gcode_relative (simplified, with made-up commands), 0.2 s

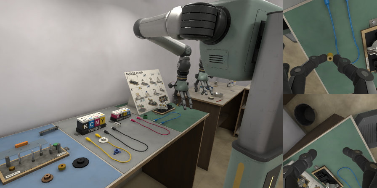R 462 -314 148, 1 0 -100, -98 18 -1, 50, tips 0 -35 145, 23 103 129, 0 33 147, -23 101 131. L 369 -24 115, 1 0 -100, 100 -7 1, 9, tips 0 14 145, 23 -88 140, 0 -12 147, -23 -87 140. Base. Camera -362 702 427, 82 -51 -26, -51 -86 7

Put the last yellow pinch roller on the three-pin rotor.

T1 G91 G1 X-0.3 Y0.0 Z0.1 A0.0 B0.0 C0.0 S50.1
T2 G91 G1 X41.3 Y0.5 Z5.8 A-0.1 B0.0 C15.3 S0.0
T2 M100 (thumb) 0.0 -0.9 -0.7
T2 M100 (index) 0.0 1.4 1.0
T2 M100 (middle) 0.0 1.9 -0.9
T2 M100 (ring) 0.0 1.6 1.4
